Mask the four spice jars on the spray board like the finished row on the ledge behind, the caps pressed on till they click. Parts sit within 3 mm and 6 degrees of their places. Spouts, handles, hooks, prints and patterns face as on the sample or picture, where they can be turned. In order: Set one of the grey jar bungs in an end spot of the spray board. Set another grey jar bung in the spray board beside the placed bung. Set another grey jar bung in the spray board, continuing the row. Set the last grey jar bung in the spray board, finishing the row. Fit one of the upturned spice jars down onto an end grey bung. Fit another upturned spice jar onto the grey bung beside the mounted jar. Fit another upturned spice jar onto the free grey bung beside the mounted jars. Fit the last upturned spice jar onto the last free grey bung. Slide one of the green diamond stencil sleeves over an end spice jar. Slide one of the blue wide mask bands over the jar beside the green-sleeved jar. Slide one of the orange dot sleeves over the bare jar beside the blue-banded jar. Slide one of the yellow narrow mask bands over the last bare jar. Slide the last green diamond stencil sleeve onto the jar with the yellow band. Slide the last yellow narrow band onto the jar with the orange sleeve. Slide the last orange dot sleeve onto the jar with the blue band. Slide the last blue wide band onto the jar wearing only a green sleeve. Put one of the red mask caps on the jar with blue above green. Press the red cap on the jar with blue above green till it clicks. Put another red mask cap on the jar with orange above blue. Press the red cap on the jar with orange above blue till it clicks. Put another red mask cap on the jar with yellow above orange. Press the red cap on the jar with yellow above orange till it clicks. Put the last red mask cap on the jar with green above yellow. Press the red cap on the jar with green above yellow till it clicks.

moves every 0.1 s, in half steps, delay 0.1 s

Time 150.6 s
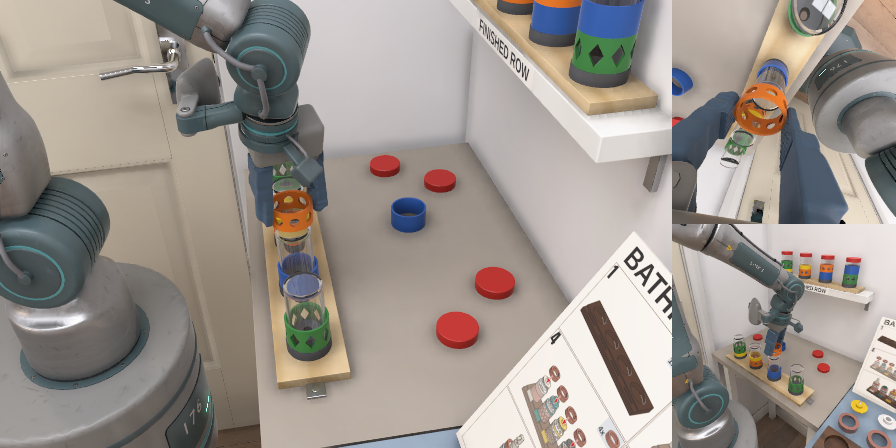C536 R473623424488597523407497462054e396518410

R496516501
R496520501
R497518500
R497520500
R497524500
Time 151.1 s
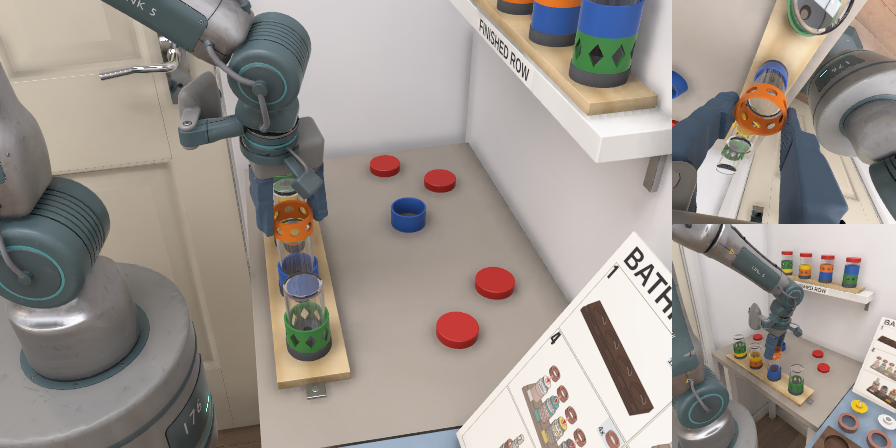C536 R472628424488597523407497462054e398517410

R500536500
R500548500
R500552500
R499544499
R497528500
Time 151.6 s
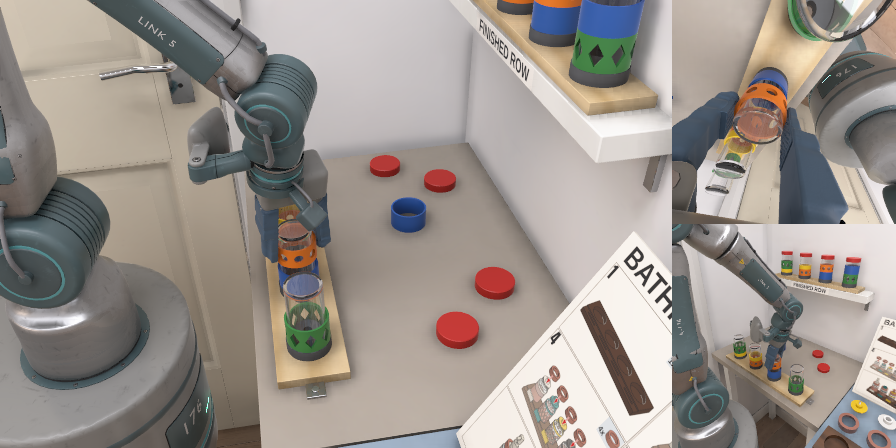C536 R473639424488597523408497462054e407517410

R497512500
hold
hold
hold
R500500500500500500510
R499498499500500500508
